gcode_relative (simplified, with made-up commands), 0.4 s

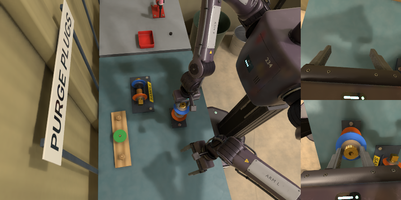R 382 5 969, 0 0 -100, 100 5 0, 42. L 414 261 914, 50 5 -87, 10 -100 0, 95. Base. Camera 615 379 1819, -9 -44 -89, -99 16 1

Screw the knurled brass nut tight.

T1 G91 G1 X0.2 Y0.0 Z-0.3 A0.0 B0.0 C46.8 S42.1
